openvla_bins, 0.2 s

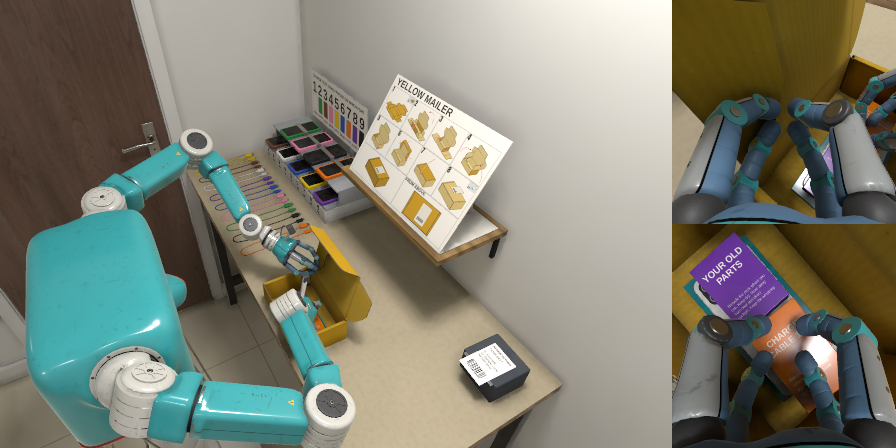R -81 252 1236, 13 27 95, 56 77 -30, 32, tips 0 -22 123, 22 0 123, 0 23 123, -22 0 123. L -64 123 1280, 85 53 -4, -4 -1 -100, 13, tips 0 13 124, 13 0 123, 0 -13 123, -13 0 123. Base. Camera 1900, 0 -76 -65

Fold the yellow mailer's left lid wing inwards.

128 128 128 128 128 128 82 128 128 128 128 128 128 128 128 128 129 128 128 127 128 128 128 129 130 26 128 128 128 128 128 128 128 128 128 128 128 128 128 128 128
